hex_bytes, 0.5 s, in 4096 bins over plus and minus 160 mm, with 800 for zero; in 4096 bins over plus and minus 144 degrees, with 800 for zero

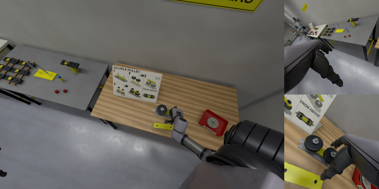R 237 898 253, 0 100 0, 21 0 98, 96, tips 15 -11 123, 26 103 125, 5 105 125, -11 41 66, -27 38 59. L -605 571 -39, 0 100 0, 69 0 -73, 96, tips 15 12 123, 26 -105 124, 5 -106 125, -16 -106 122, -40 -102 103. Base. Camera 1883, 0 90 44, 100 0 0

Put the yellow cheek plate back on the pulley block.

9C84F5A608017FF7CF000800800800800800800800800800800800800800800800800800800800800800000800800800800800800800800800800800800800800800800800800
